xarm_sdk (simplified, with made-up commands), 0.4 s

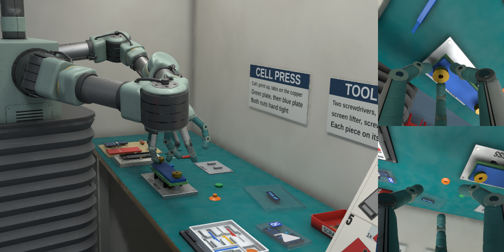R 390 -345 949, 34 -13 -93, 48 88 5, 70, tips 0 -43 146, 37 21 146, -37 22 147. L 423 -113 869, 0 0 -100, 92 -39 0, 36, tips 0 26 147, 22 -13 147, -23 -13 146. Base. Camera -292 -1361 1290, 54 82 -22, 84 -55 1
right.set_servo_cartesian([389.7, -344.9, 949.2, 176.7, 21.3, 150.3])
right.set_gripper_position(418)
right.move_thumb(0.0, -43.1, 146.5)
right.move_index(36.9, 21.5, 146.3)
right.move_middle(-36.9, 21.9, 146.7)
left.set_servo_cartesian([422.6, -112.7, 869.4, 179.9, 0.1, 67.0])
left.set_gripper_position(217)
left.move_thumb(0.0, 26.3, 146.8)
left.move_index(22.5, -12.7, 146.5)
left.move_middle(-22.7, -13.2, 146.4)
base.move(0.0, 0.0, 0.0)

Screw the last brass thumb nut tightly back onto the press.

right.move_thumb(0.0, -43.2, 146.4)
right.move_index(37.3, 21.7, 146.1)
right.move_middle(-36.5, 21.9, 146.8)
left.set_servo_cartesian([422.2, -112.6, 869.0, 180.0, 0.0, 128.0])
left.move_index(23.1, -12.5, 146.4)
left.move_middle(-22.2, -13.0, 146.7)
base.move(0.1, 0.0, 0.0)
